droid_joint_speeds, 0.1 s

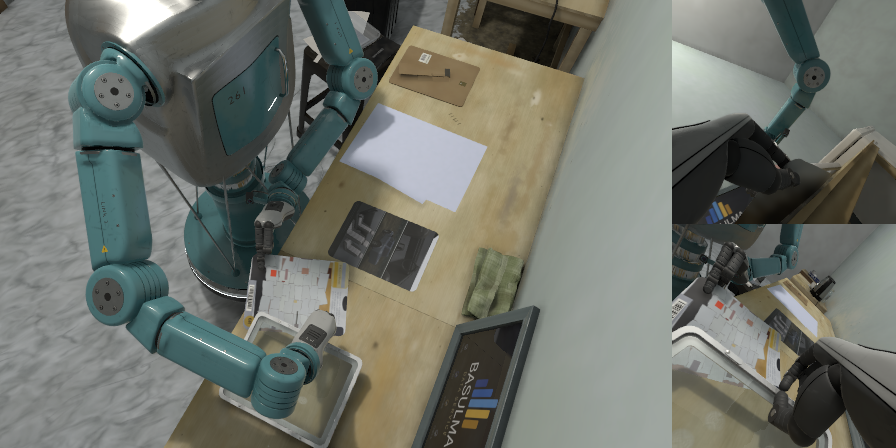R joints 54 45 -36 70 98 -89 -85, 517 -299 49, 0 11 -99, -6 99 11, 0, tips 18 36 106, 19 54 108, 7 45 62. L joints 42 4 -101 82 80 42 -48, 329 -233 39, 42 -81 -41, -19 36 -91, 0, tips 15 -38 125, 17 -51 125, 6 -45 63. Torso joints 235. Camera 683 -482 942, -27 40 -88, 83 56 -1

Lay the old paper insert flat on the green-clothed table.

[0.02, -0.01, -0.01, -0.06, -0.01, -0.01, -0.04, 1.00, 0.000, 0.000, 0.000, 0.000, 0.000, 0.000, 0.000, 0.000, 0.000, 0.20, 0.30, 0.32, 0.79, 1.10, -0.45, -1.06, 1.00, 0.000, 0.000, 0.000, 0.000, 0.000, 0.000, 0.000, 0.000, 0.000, -0.002]
